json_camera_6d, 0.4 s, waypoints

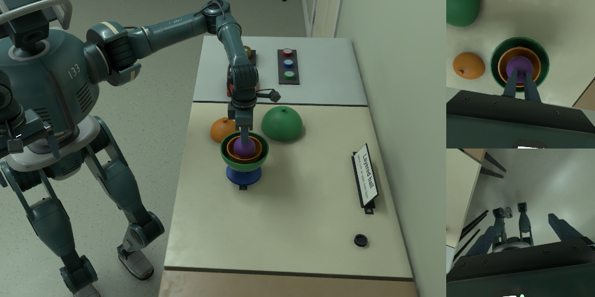R -417 39 966, 2 71 70, -75 48 -46, 110. L 62 -33 1289, 4 72 69, -5 69 -72, 16. Base. Camera 1039, -2 -71 -70
{"right": {"position": [-0.417, 0.039, 0.966], "rotation": [0.662, 0.520, -0.540, -0.750, 0.476, -0.460], "gripper": 0.110}, "left": {"position": [0.062, -0.033, 1.289], "rotation": [0.998, 0.005, -0.070, -0.054, 0.692, -0.720], "gripper": 0.016}, "base": [0.000, 0.000, 0.000]}

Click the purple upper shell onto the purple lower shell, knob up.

{"right": {"position": [-0.417, 0.039, 0.966], "rotation": [0.662, 0.520, -0.540, -0.750, 0.476, -0.460], "gripper": 0.110}, "left": {"position": [0.062, -0.033, 1.290], "rotation": [0.998, 0.006, -0.069, -0.054, 0.695, -0.717], "gripper": 0.029}, "base": [0.000, 0.000, 0.000]}
